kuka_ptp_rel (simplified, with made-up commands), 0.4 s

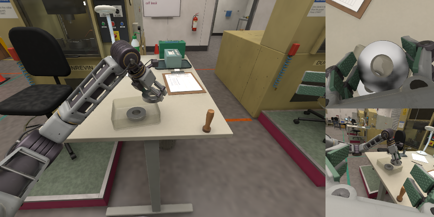R joints 24 31 26 131 -64 87 -9, 393 -224 1386, 22 97 -7, 96 -22 -14, 112. L joints 58 35 -35 106 -124 96 18, 656 153 1199, 50 -26 -83, -47 -88 -1, 88. Torso joints 418. Camera 113 15 1518, 79 14 -59, 18 -98 0

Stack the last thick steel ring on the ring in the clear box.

R: PTP_REL {A1 0.10, A2 0.05, A3 -0.03, A4 -0.04, A5 0.01, A6 -0.02, A7 0.05}
L: PTP_REL {A1 -2.29, A2 4.67, A3 2.20, A4 4.23, A5 -5.10, A6 3.94, A7 12.62}
L: GRIP(78.7)
